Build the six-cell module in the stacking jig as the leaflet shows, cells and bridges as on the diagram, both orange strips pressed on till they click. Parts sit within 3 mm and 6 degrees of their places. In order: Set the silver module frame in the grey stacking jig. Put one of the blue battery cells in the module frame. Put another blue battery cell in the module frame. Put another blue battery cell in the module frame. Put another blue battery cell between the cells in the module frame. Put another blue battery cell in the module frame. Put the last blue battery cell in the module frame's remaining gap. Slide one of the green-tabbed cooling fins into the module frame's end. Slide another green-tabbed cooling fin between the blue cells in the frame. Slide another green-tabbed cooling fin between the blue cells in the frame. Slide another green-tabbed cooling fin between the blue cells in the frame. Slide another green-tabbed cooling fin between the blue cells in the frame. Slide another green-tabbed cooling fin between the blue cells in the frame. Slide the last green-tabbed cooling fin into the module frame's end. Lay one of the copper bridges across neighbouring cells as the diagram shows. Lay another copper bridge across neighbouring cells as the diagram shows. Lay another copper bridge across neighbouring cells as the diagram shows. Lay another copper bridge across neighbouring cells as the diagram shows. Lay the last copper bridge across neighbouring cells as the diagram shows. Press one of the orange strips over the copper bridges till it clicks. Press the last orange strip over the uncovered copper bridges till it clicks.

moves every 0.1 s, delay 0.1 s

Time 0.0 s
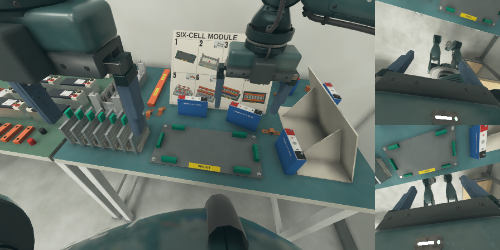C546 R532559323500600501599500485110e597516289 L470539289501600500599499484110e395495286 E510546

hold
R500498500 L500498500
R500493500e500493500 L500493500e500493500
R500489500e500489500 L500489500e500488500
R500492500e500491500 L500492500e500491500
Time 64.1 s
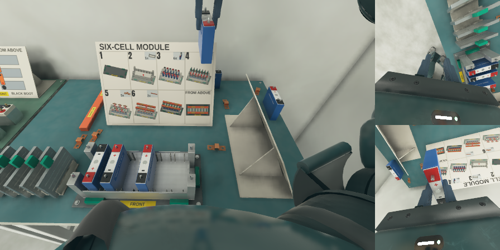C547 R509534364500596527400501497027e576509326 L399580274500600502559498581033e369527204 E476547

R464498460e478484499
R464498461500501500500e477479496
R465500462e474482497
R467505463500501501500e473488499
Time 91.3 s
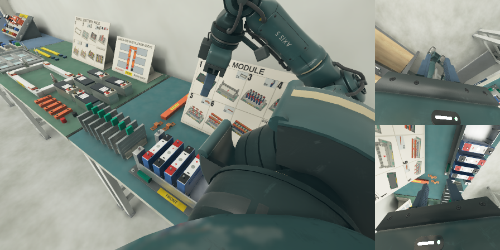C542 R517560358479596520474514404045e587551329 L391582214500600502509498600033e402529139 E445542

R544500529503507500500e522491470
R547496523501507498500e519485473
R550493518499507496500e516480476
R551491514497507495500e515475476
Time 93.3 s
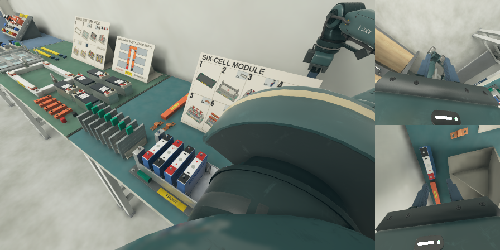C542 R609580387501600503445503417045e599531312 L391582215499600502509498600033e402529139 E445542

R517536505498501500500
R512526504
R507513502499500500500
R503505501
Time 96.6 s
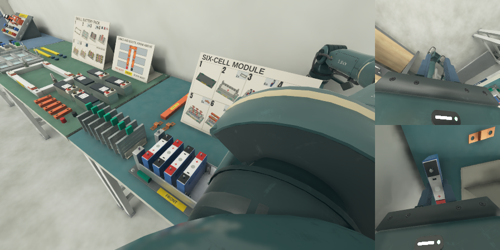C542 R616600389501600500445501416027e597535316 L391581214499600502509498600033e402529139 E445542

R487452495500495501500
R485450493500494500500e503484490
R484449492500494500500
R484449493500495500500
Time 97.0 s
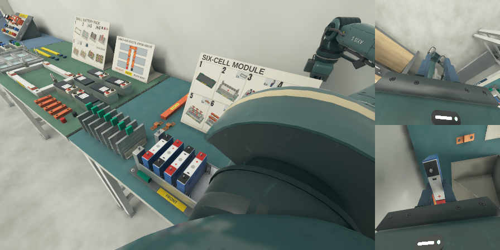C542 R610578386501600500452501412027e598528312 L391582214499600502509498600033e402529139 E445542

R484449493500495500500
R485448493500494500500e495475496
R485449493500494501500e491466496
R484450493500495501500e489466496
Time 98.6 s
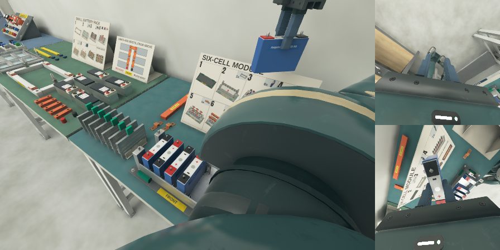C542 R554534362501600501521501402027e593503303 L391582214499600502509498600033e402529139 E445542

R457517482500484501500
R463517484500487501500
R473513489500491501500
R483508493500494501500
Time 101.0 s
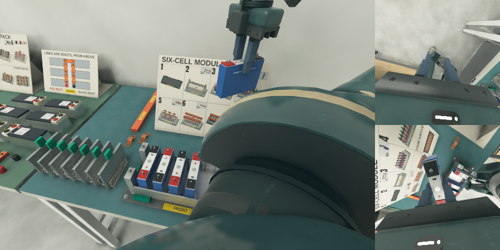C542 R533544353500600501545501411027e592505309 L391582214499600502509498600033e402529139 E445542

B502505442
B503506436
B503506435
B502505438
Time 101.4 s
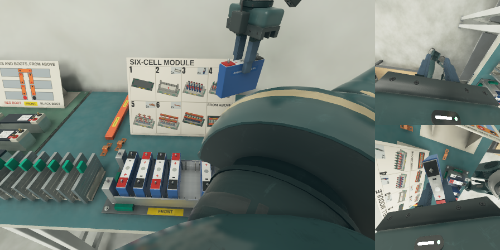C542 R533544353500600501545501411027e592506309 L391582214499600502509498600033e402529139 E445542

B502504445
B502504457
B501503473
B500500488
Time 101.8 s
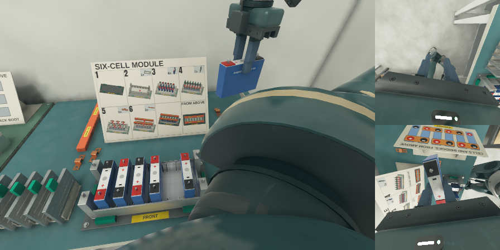C542 R533544353500600501545501411027e591506309 L391582214499600502509498600033e403529138 E445542

B499497490
B498492477
B497488460
B496484446
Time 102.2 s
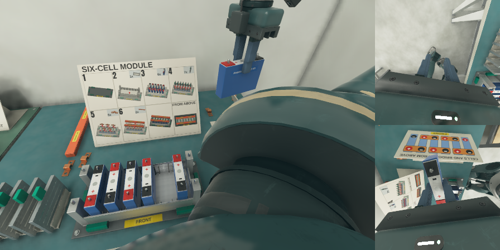C542 R533544353500600501545501411027e590505310 L392582215500600502509498600033e403529137 E445542

B496481437
B495480434
B495481436
B496483442
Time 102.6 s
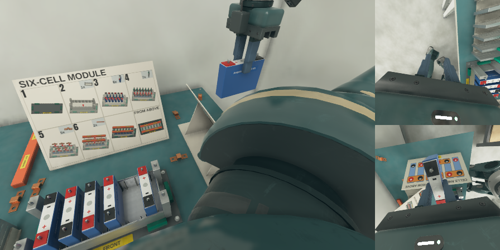C542 R533544353500600501545501411027e592505308 L391582214499600502509498600033e402529139 E445542

B497486453
B498490468
B499495484
hold
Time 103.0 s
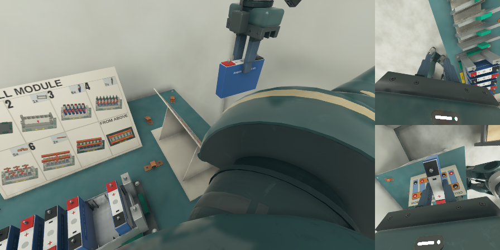C542 R533544353500600501545501411027e591506308 L391581214499600501509499600033e402529138 E445542

hold
hold
hold
hold
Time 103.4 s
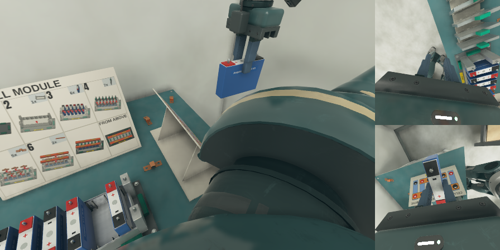C542 R533544353500600501545501411027e592505309 L391582214499600502509498600033e402529139 E445542

E511501
E536503
E570507
E602510
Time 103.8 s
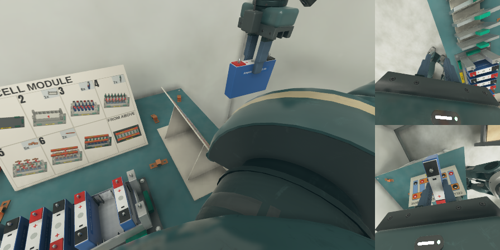C543 R549544348500600501533501406027e601505296 L390581229500600502522498598033e391529152 E453543

E623512
E629513
E619512
E594509
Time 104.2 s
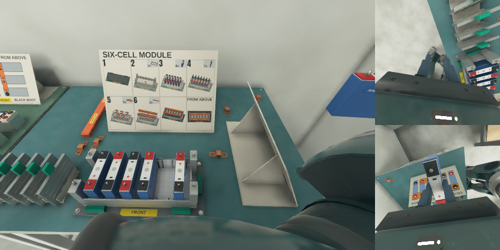C546 R603543306501600501480501402027e621504235 L405580286501600502569498573033e367528220 E483546

E559506
hold
hold
hold
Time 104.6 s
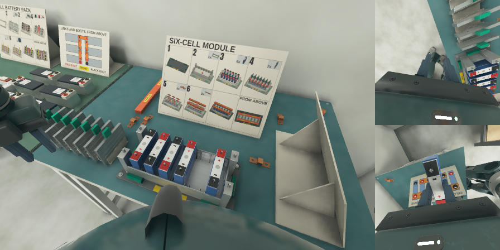C547 R616542284501600500461501408027e619504211 L418580304501600502582498558033e367527247 E495547

hold
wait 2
R494498503502497501500
R486498508504492503500
R475499515507486506500
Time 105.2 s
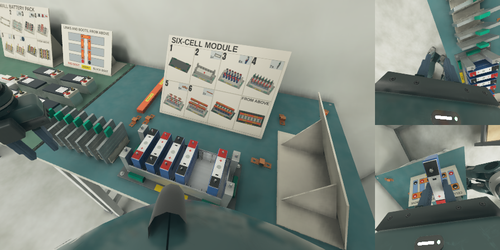C547 R614542285500600503464502407027e620505211 L419580304501600502582498557033e367527248 E495547

R466500521510480509500
R459500525511476512500
R455499526510475514500
R453499526508474515500
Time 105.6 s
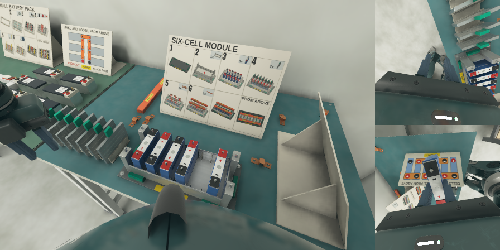C547 R598543295482597514494513401027e627514220 L419580304501600502582498557033e367527248 E495547

R454501524507475513500
R456506522506479507500
R458511519504483500500
R465512513503488495500
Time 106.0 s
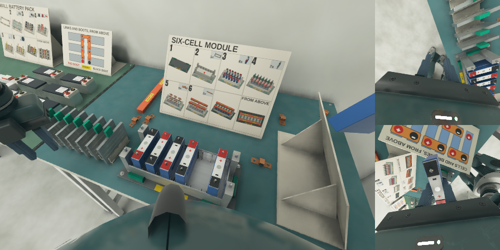C547 R579546305464593513526523406027e633526243 L419580304501600502582498557033e367527248 E495547

R475510509503493494500e495562571
R480508507503496494500e486546559
R479507506503496492500e484525548
R475506506503497490500e482510545
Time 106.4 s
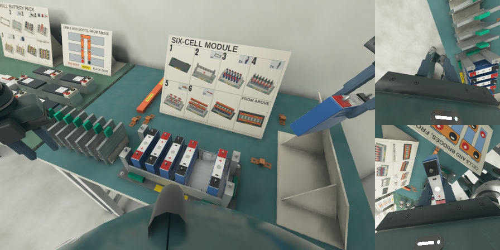C547 R567551309473595513537523410027e628546270 L418580304501600502582498557033e367527247 E495547

R469503505502498489500e478495547
R464500502501499487500e475478547
R462496499501499487500e473464543
R462493496500499488500e467458538
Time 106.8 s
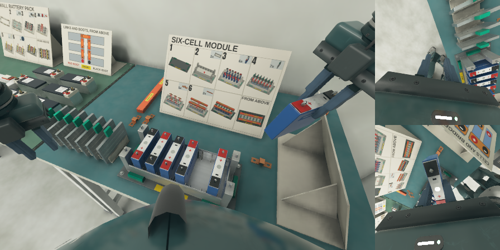C547 R553553311491598515544517412027e617538290 L419580304501600502582498557033e367527247 E495547

R460499496499495490500e467463533
R458511497498487493500e468471526
R456522498496478497500e472479520
R457529499495473500500e476486516
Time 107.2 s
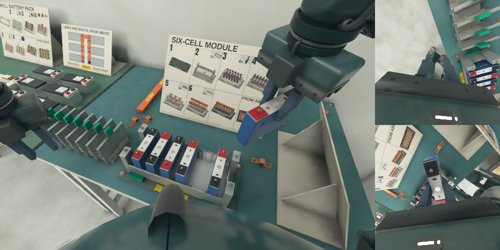C547 R535556310503599512558508419027e602525303 L419580304501600502582498557033e367527247 E495547

R459533500495471501500e474497517
R459534500494470501500e469511521
R464529500495473501500e469515519
R472522499496479501500
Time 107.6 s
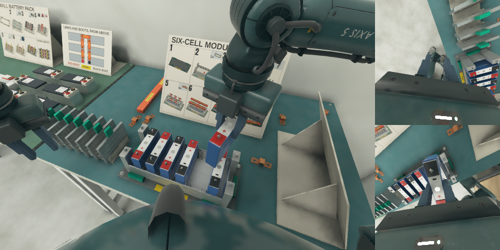C547 R519569310500600505584503446027e592526309 L419580304501600502582498557033e367527248 E495547

R482513499497486501500
R491505500499493501500
hold
hold
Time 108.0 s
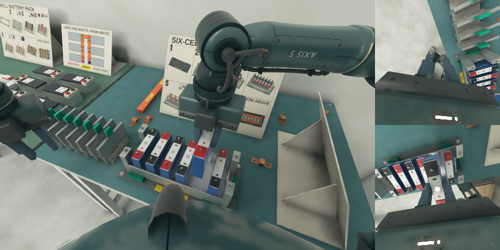C547 R510577310499600501594501466027e585530313 L419580304501600502582498557033e367527247 E495547

hold
hold
R500498499500500499500
hold
hold
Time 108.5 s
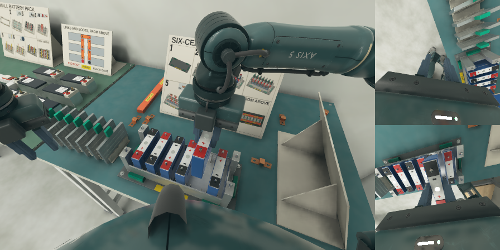C547 R510576310500600501594501466027e584530313 L419580304501600502582498557033e367527247 E495547

R500499500
R500501500
R501504500499500500500
R501509500
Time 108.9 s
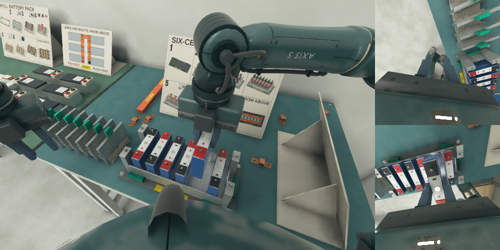C547 R510577310500600501594501466027e584531313 L419580304501600502582498557033e367527247 E495547

R501515500
R500519500
R500521500
R500520500
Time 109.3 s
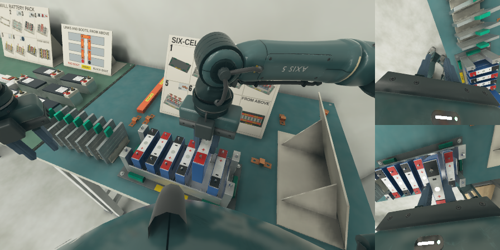C547 R510585310500600500594500466027e585536313 L419580304501600502582498557033e367527247 E495547

R500518499
R500515499
R500513500
R500514500
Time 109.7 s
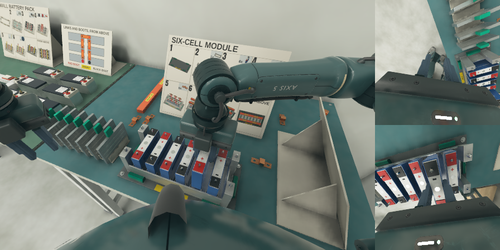C547 R510594310500600501594501466027e585540313 L419580304501600502582498557033e367527247 E495547

R501516499
R500516499
R500514499
R501509500
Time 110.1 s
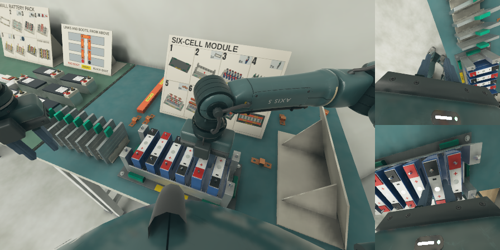C547 R510601310499600501594501466027e585544313 L419580304501600502582498557033e367527247 E495547

R501505500
R501502500
hold
hold
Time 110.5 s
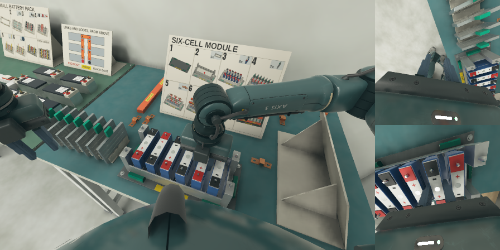C547 R510604310499600501594501466027e585545313 L419580304501600502582498557033e367527248 E495547

R500502500499500499510
R500502500499500499506
hold
hold
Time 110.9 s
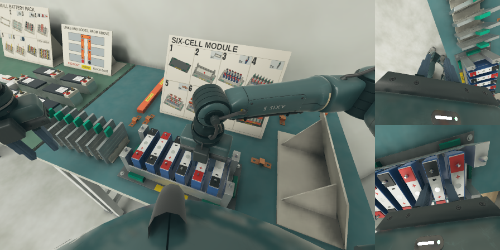C547 R510604310500600501594500466033e585545313 L419580304501600502582498557033e367527248 E495547

R500500499
hold
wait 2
R500497500 L501500502500497500494
R500493500 L503501504500492500500
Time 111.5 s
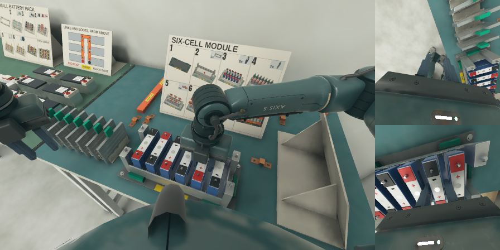C547 R510604310500600500594500466033e585545313 L419580305501600502581498559032e367527248 E495547

R501487500 L505502507500485500500
R502482501 L506503510500478500500
R507480501 L508504512500474500500
R515480502 L510504513500472500500
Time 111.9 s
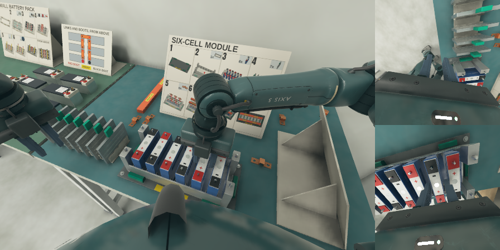C547 R512596310500600500594500466033e586542313 L422581309501600501559498581027e369525253 E495547

R527483504500501500500 L510503513500471500500e507492516
R538485506500502500500e538489480 L510503513500470500500e507491515
R545487506500502500500e543490473 L510504514500470500500
R548488507500502500500 L510505514500471500500
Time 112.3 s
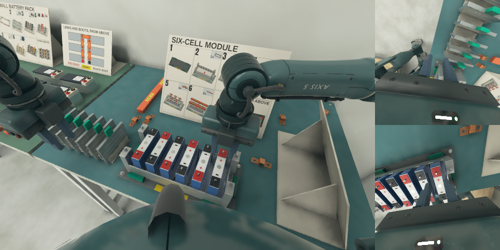C547 R525590312500600501593500464033e597538308 L425583314501600501523499597027e371523259 E495547

R548489507500502500500 L510504513501471500500
R549488508500502500500 L510503513501470499500
R549488508500502500500 L510504513500471499500
R548488507 L509504514500471500500
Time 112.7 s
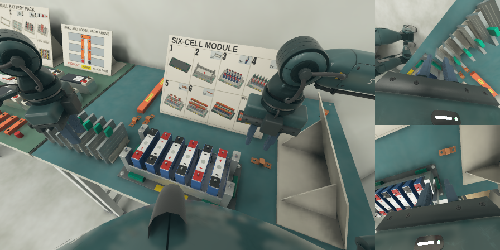C547 R549584316499600501592501461033e619536288 L430585321502600501473500596027e376521268 E495547

R545490507500502499500 L510504514500470500500e511494515
R539491506 L510504513501471500500
R528493504 L510504513501471500500
R517496502500501500500 L510504514500471500500
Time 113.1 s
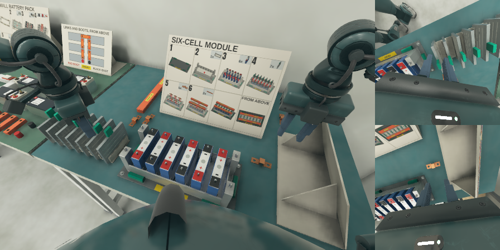C547 R566580318500600501591500460033e626536275 L435586327501600501433500574027e380519274 E495547

R508498501 L510504513500471500500
L509503513500472500500
L507503510500478500500e509497510
L506502507501484500500e507496507
